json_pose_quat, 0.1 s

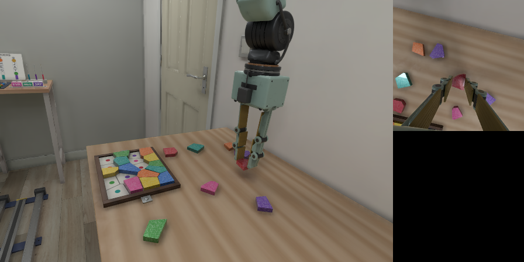R 888 136 64, 0 0 -100, 10 -100 0, 41. Camera 470 -276 356, 47 81 -37, 88 -48 7
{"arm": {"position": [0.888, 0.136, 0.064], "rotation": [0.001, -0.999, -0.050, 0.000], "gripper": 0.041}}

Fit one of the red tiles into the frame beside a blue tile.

{"arm": {"position": [0.876, 0.143, 0.070], "rotation": [0.001, -1.000, 0.029, 0.000], "gripper": 0.038}}
